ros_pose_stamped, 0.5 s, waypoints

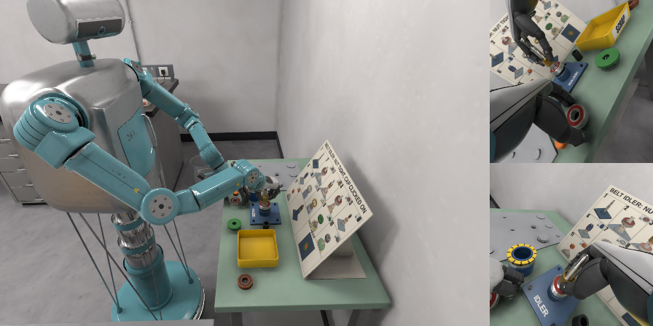R 547 -2 912, -10 25 -96, 92 39 0, 20, tips 15 29 124, 21 64 125, 4 63 125. L 428 74 836, 0 0 -100, -92 38 0, 65, tips 15 -7 125, 21 -86 126, 4 -86 125. Base. Camera 482 -778 1552, -1 85 -53, 100 -1 -3
right_pose: {position: {x: 0.5474, y: -0.0017, z: 0.9123}, orientation: {x: -0.547, y: -0.826, z: -0.075, w: 0.112}}
right_gripper: {position: 0.0196}
right_thumb: {thumb_x: 0.0153, thumb_y: 0.0293, thumb_z: 0.1239}
right_index: {index_x: 0.0208, index_y: 0.0644, index_z: 0.1251}
right_middle: {middle_x: 0.0044, middle_y: 0.0634, middle_z: 0.1249}
left_pose: {position: {x: 0.4276, y: 0.0743, z: 0.8357}, orientation: {x: -0.555, y: 0.832, z: 0.000, w: 0.002}}
left_gripper: {position: 0.0648}
left_thumb: {thumb_x: 0.0145, thumb_y: -0.0067, thumb_z: 0.1245}
left_index: {index_x: 0.0209, index_y: -0.0864, index_z: 0.1257}
left_middle: {middle_x: 0.0044, middle_y: -0.0865, middle_z: 0.1253}
base: {forward: 0.0000, left: 0.0000, turn_left: 0.000}

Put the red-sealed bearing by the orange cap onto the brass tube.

right_pose: {position: {x: 0.5473, y: -0.0014, z: 0.8950}, orientation: {x: -0.547, y: -0.826, z: -0.075, w: 0.112}}
right_gripper: {position: 0.0047}
right_thumb: {thumb_x: 0.0161, thumb_y: 0.0421, thumb_z: 0.1200}
right_index: {index_x: 0.0205, index_y: 0.0559, index_z: 0.1225}
right_middle: {middle_x: 0.0041, middle_y: 0.0591, middle_z: 0.1225}
left_pose: {position: {x: 0.4276, y: 0.0743, z: 0.8358}, orientation: {x: -0.555, y: 0.832, z: 0.000, w: 0.002}}
left_gripper: {position: 0.0623}
left_thumb: {thumb_x: 0.0155, thumb_y: -0.0087, thumb_z: 0.1245}
left_index: {index_x: 0.0209, index_y: -0.0855, index_z: 0.1257}
left_middle: {middle_x: 0.0044, middle_y: -0.0834, middle_z: 0.1253}
base: {forward: -0.0001, left: 0.0002, turn_left: 0.000}
